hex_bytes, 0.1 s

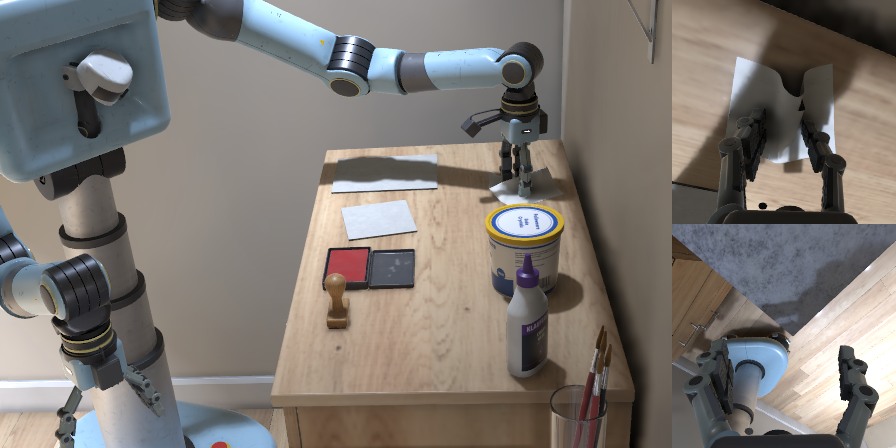R -376 821 991, -1 100 1, -77 0 -64, 104. L 263 798 1569, -1 100 0, 19 0 -98, 41. Camera 807, -4 47 88, 100 9 0

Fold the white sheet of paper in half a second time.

8008008008008008000018058017FE7F480B8008C5
